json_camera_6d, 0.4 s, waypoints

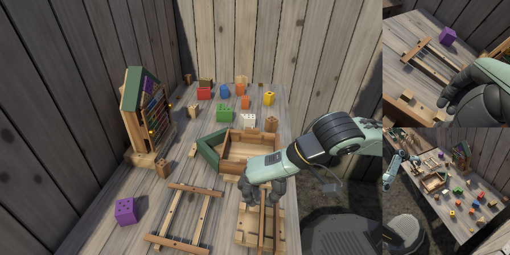R 186 194 588, 9 80 60, -95 -10 28, 21, tips 19 36 149, 31 76 150, 8 76 150, -13 49 80. Base. Camera 637, -10 -80 -59
{"arm": {"position": [0.186, 0.194, 0.588], "rotation": [-0.287, 0.597, -0.749, -0.953, -0.102, 0.284], "gripper": 0.021, "thumb": [0.019, 0.036, 0.149], "index": [0.031, 0.076, 0.150], "middle": [0.008, 0.076, 0.150], "ring": [-0.013, 0.049, 0.080]}, "base": [0.000, 0.000, 0.000]}

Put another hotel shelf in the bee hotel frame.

{"arm": {"position": [0.192, 0.218, 0.580], "rotation": [-0.287, 0.593, -0.753, -0.952, -0.089, 0.292], "gripper": 0.021, "thumb": [0.019, 0.036, 0.149], "index": [0.031, 0.075, 0.150], "middle": [0.008, 0.076, 0.150], "ring": [-0.013, 0.049, 0.079]}, "base": [0.000, 0.000, 0.000]}
